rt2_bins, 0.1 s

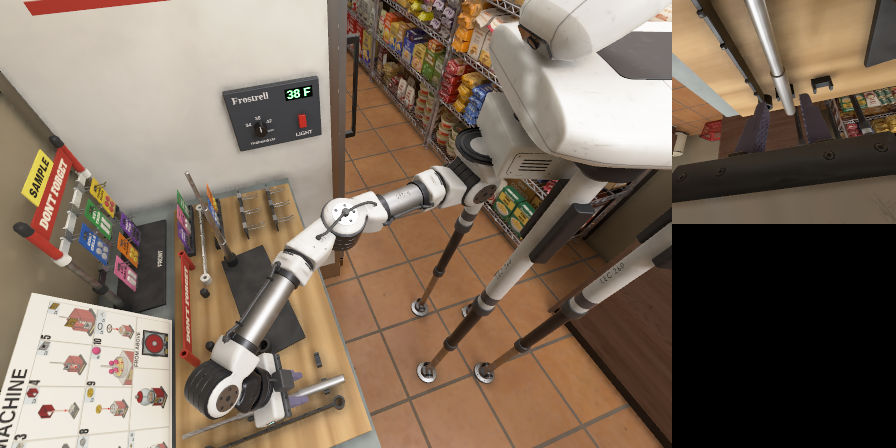R 624 455 968, -46 -20 -87, 38 -92 1, 36. Base. Camera 528 587 1683, 5 -62 -78, -100 -7 -1

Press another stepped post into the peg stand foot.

0 124 126 119 128 128 128 176 128 128 128
